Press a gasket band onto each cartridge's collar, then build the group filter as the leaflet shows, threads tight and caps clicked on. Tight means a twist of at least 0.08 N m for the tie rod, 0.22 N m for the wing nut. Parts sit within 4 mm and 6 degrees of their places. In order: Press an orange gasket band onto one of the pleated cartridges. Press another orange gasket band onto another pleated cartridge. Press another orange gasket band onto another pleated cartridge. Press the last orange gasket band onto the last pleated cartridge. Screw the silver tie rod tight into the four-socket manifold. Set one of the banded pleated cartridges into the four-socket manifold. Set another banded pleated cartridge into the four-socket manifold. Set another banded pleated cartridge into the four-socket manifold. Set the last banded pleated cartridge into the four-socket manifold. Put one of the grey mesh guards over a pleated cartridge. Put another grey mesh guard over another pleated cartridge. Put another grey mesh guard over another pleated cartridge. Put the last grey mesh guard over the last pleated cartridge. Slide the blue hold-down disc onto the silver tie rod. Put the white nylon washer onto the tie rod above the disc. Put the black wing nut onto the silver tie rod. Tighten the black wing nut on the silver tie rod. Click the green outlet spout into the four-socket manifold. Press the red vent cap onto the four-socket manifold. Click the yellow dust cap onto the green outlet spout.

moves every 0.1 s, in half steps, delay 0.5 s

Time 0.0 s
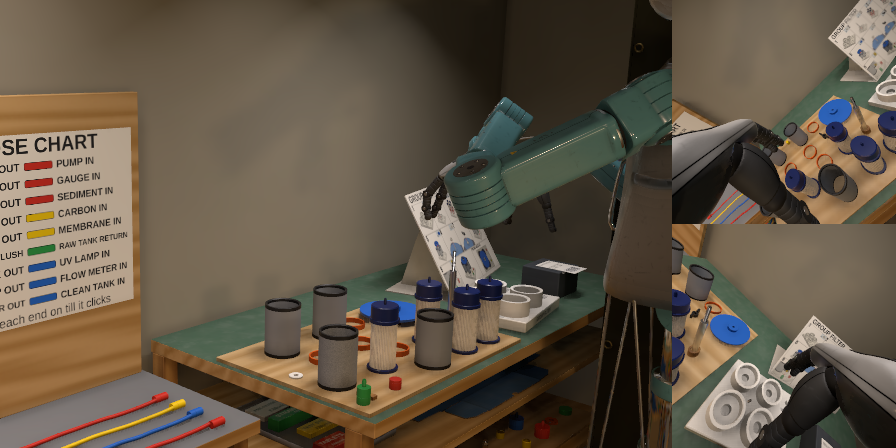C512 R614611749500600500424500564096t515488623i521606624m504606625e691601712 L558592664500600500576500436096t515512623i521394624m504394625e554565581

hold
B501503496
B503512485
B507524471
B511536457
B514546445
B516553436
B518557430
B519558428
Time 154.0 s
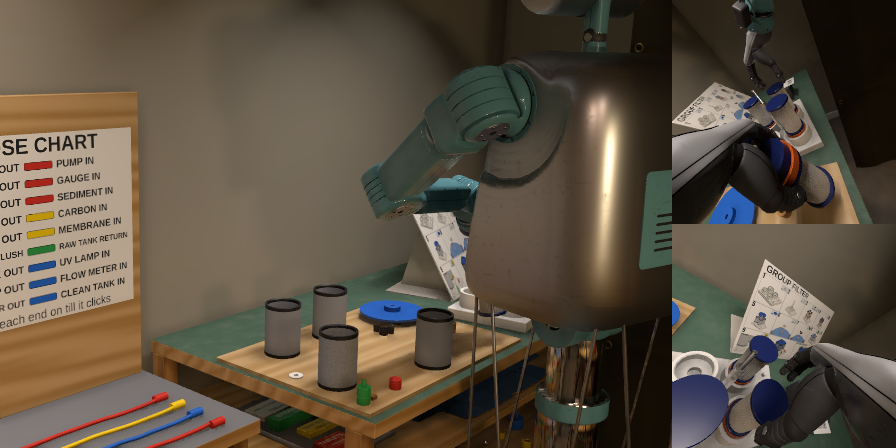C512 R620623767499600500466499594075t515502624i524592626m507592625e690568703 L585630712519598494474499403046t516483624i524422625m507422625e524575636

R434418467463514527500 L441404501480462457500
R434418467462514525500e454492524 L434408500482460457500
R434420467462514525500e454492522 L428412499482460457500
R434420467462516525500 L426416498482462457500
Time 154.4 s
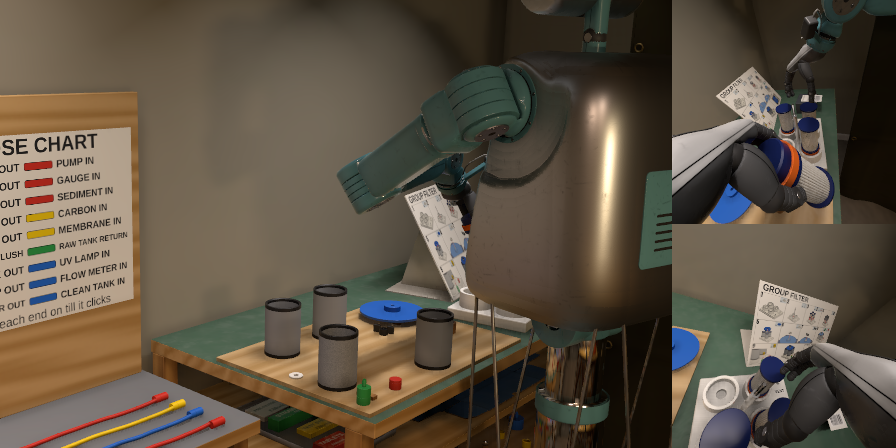C512 R609610761485597482473513595076t515501624i524593626m507593625e685567706 L578607712550586492501490400046t515483624i524422625m507422625e513571632

R435422467462516525500 L424418498482462457500e465484469
R435422465465514526500 L424420498482462457500e465482471
R433422466465514526500 L423418496482460457500
R433422466462514525500 L423418496482460457500
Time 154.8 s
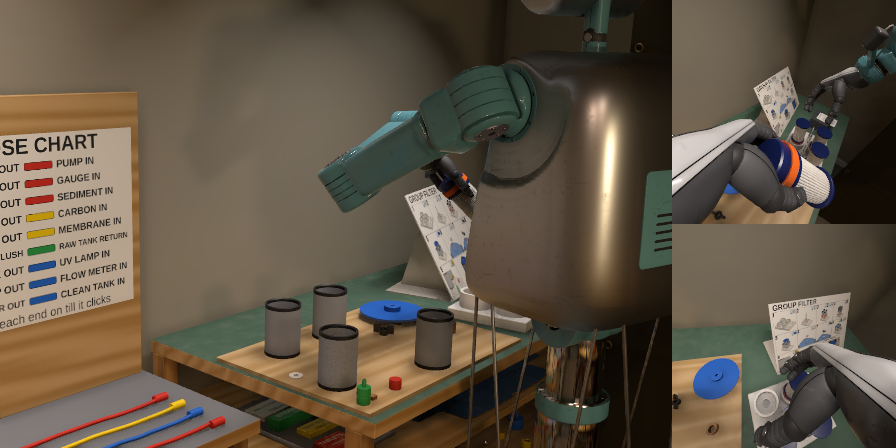C512 R594592754465585460479534592076t515501624i524593626m507593625e676567711 L566586712575566501524474406046t515483624i524422625m507422625e505569626

R433422466462514525500 L426418498482460457500
R433424464465516526500 L428420497482462457500
R433424464465516526500 L428418497482462457500
R433422464463514527500 L430422497483462459500
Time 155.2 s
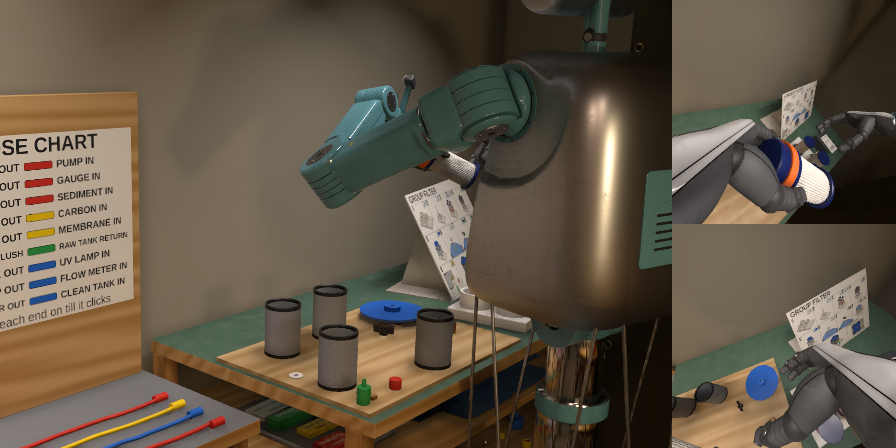C512 R579575746446564446480553582076t515501624i524593626m507593625e666566715 L551568712590540517537453420046t515483624i524422625m507422625e498566620

R433422464465514526500 L444436498486470466500
R435428463466514524500 L461454498491478475500
R448440470472512521500 L479474498495488487500
R463458479479510515500
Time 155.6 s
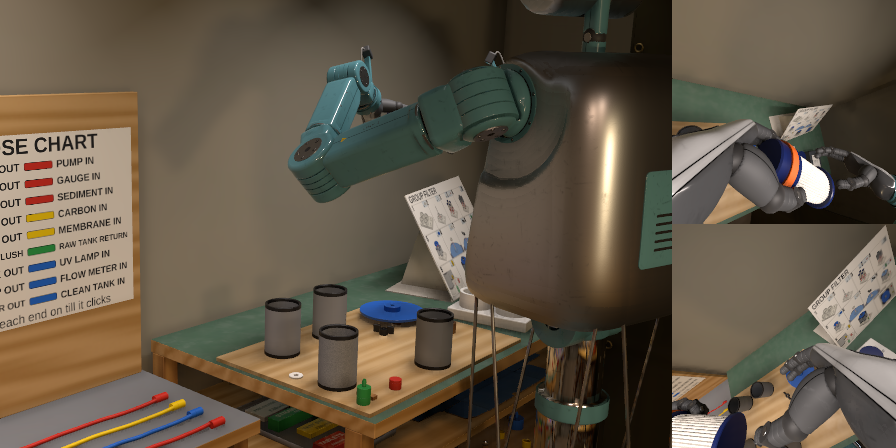C512 R565558738430537439477569568076t515501624i524593626m507593625e655566717 L535550713590515540539431439046t515483624i524422625m507422625e493563616

R481478488488506509500
hold
R500500500
hold
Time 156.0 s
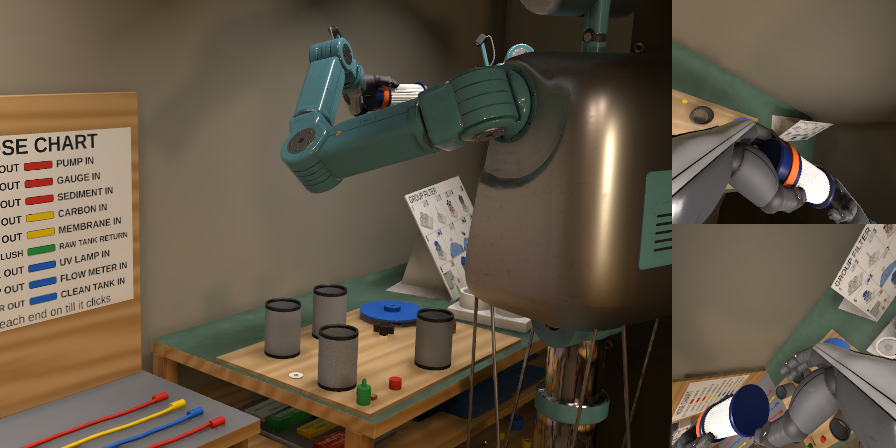C512 R550541731420509441470580552076t515501624i524593626m507593625e643566716 L524537713582501557533418453046t515483624i524422625m507422625e490559614

hold
hold
R488502492
R476504485502498500500
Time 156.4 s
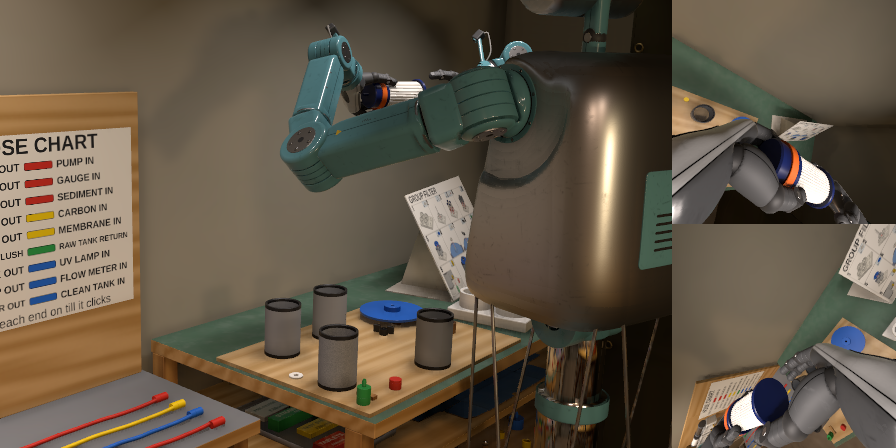C512 R547536729418500443468582547076t515501624i524593626m507593625e639567715 L524537713582500557533418453046t515483624i524422625m507422625e489558614

R466504477
R464502475
R468500476
R476500483
R485500489
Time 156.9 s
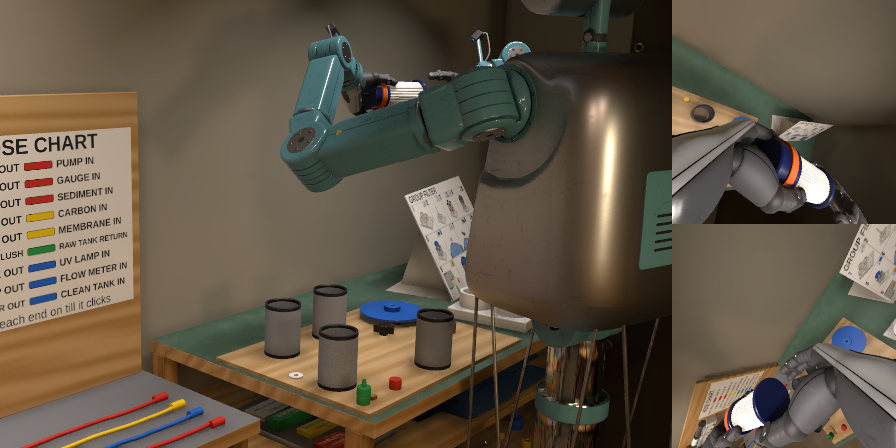C512 R545537728418500443467582547076t515501624i524593626m507593625e639567715 L524537713582500557533418453046t515483624i524422625m507422625e489558614

hold
hold
Rt500503500i500498500m500497500
Rt500509500i500492500m500491500
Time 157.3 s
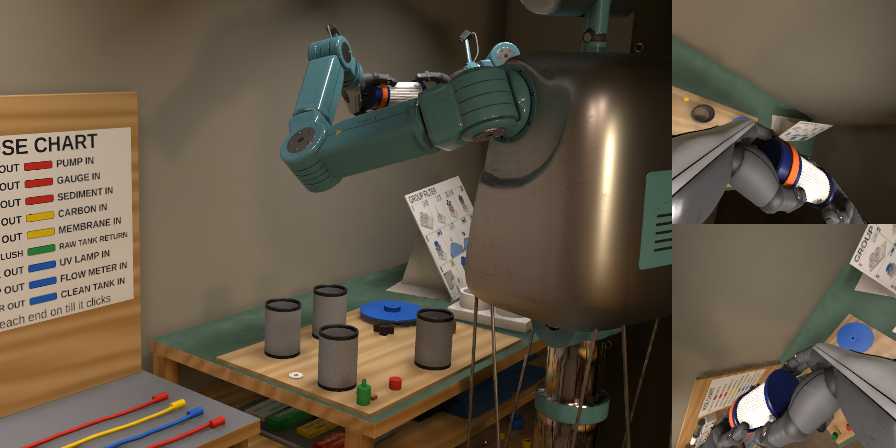C512 R538537723418500443467582547076t515501624i524593626m507593625e634567714 L524537713582500557533418453046t515483624i524422625m507422625e489558614

Rt500512500i500489500m500488500
Rt500512500i500489500m500488500
Rt500511500i500489500m500490500
Rt500503500i500499500m500498500
Rt501509499i500497499m499497499
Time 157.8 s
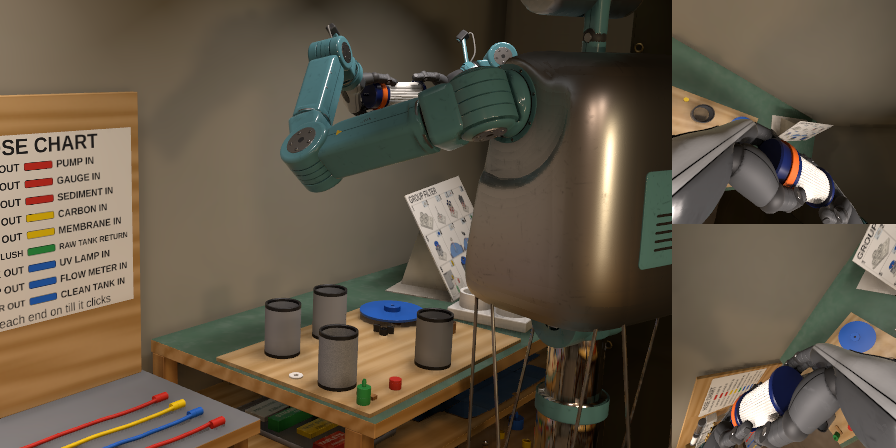C512 R537537722418500443467582547076t515502624i524592626m507592625e633567714 L524537713582500557533418453046t515483624i524422625m507422625e489558614

Rt501516498i499495499m499494498
Rt501516497i499493499m500492498
Rt501518497i499490499m500489498
L500498500t502482497
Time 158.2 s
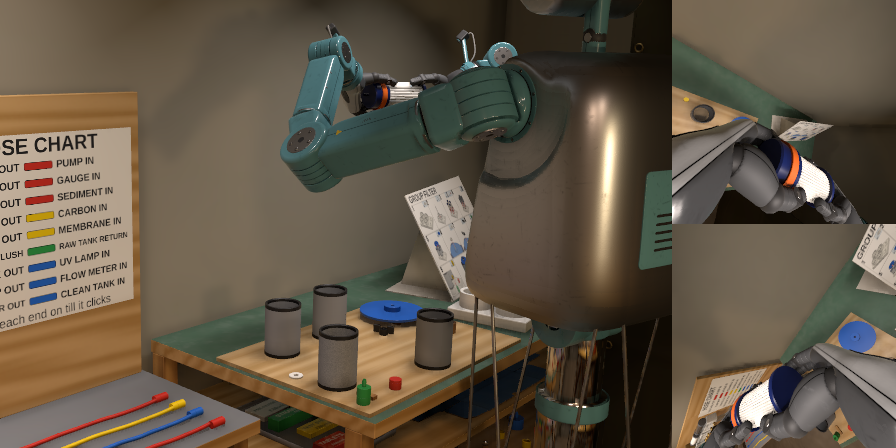C512 R537537722418500443467582547049t515514624i524579626m507578625e633567714 L524537713582500557533418453046t515483624i524422625m507422625e489558614

hold
Rt501518497
hold
Lt501491499i499505500m500505500
Lt499500500i500501500m500501500
